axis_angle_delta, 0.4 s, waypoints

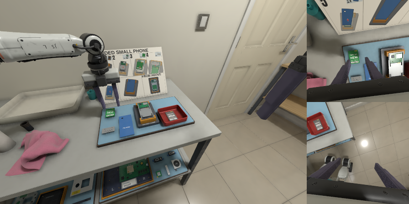R 391 -281 218, 0 0 -100, 0 -100 0, 128. L 506 293 76, 0 -1 -100, 47 -89 1, 54. Base. Head 11 37. Camera 155 17 395, 78 15 -61, 19 -98 0

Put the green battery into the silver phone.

right position: 0.0 0.0 0.0; rotation: -1.00 -0.05 0.02 0.1
left position: -0.2 1.9 -2.5; rotation: 0.91 0.41 0.03 0.4
base: 0.0 0.0 0.0
